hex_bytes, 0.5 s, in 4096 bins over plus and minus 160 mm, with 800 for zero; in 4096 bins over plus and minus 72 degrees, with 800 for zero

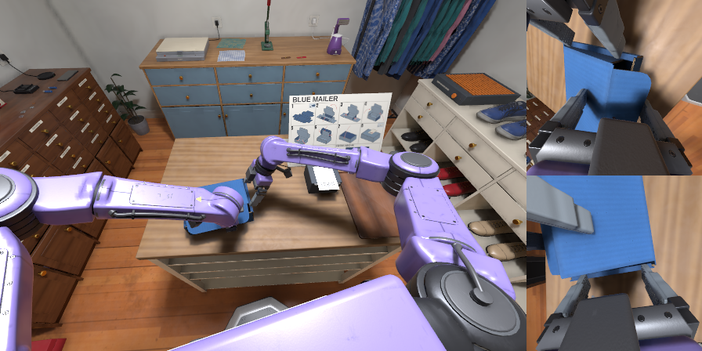R -46 598 397, -38 92 -9, -24 0 97, 93. L -113 585 308, -10 90 41, 22 43 -88, 94. Base. Head -16 52. Camera 1537, 0 79 62, 100 0 0

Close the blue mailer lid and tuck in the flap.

80080080080080480200A805693846709806805007800800800800800
